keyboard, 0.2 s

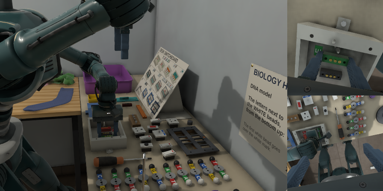R -63 173 844, 0 100 0, 24 0 -97, 110. L -121 530 951, 0 100 0, -97 0 -24, 49. Base. Camera 562, 1 35 94, 100 -4 0

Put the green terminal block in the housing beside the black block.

L> f1 x12
